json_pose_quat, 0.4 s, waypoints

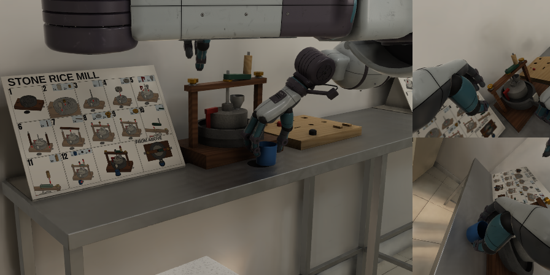R 572 -3 53, 24 -6 -97, 27 96 1, 49, tips 21 23 153, 33 93 154, 9 92 154. L 634 189 305, 35 -24 -91, -84 36 -41, 40, tips 22 -28 153, 34 -89 155, 9 -88 154. Base. Camera -373 957 419, 76 -60 -25, -62 -78 0
{"right": {"position": [0.572, -0.003, 0.053], "rotation": [0.126, 0.135, 0.983, -0.014], "gripper": 0.049, "thumb": [0.021, 0.023, 0.153], "index": [0.033, 0.093, 0.154], "middle": [0.009, 0.092, 0.154]}, "left": {"position": [0.634, 0.189, 0.305], "rotation": [0.082, -0.531, 0.819, -0.200], "gripper": 0.040, "thumb": [0.022, -0.028, 0.153], "index": [0.034, -0.089, 0.155], "middle": [0.009, -0.088, 0.154]}, "base": [0.000, 0.000, 0.000]}

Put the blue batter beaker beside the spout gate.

{"right": {"position": [0.594, -0.003, 0.052], "rotation": [0.125, 0.139, 0.982, -0.015], "gripper": 0.035, "thumb": [0.022, 0.037, 0.151], "index": [0.033, 0.086, 0.153], "middle": [0.009, 0.085, 0.152]}, "left": {"position": [0.634, 0.189, 0.304], "rotation": [0.082, -0.534, 0.818, -0.199], "thumb": [0.021, -0.028, 0.153]}, "base": [0.000, 0.001, -0.001]}
